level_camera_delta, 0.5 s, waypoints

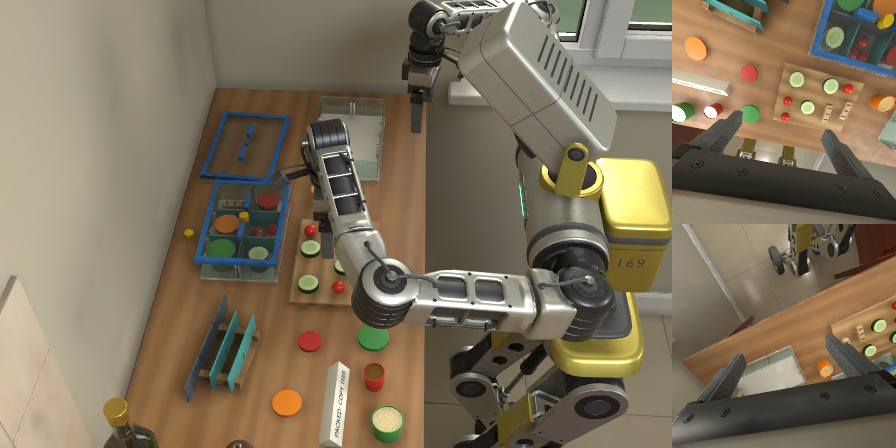R 159 1100 1384, -1 100 -9, -28 -9 -96, 110. L -30 1097 1050, 0 100 0, 7 0 100, 110. Base. Camera 1305, -1 72 69, 100 2 0

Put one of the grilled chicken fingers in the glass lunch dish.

R477533464511480500500 L499500497 B500500500
